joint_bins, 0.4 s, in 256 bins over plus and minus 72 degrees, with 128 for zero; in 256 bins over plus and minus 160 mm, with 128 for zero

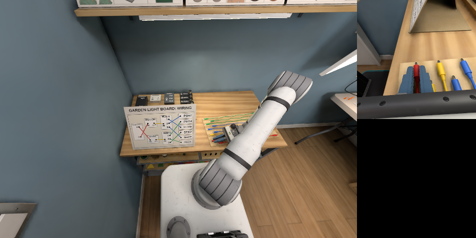R joints 47 58 114 36 65 5, 351 -137 21, -6 85 -52, 100 7 0, 11. Torso joints 520. Base. Camera -4 145 772, 59 -4 -80, -7 -100 0

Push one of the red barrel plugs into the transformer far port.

128 125 129 128 129 128 1 128 128 128 128
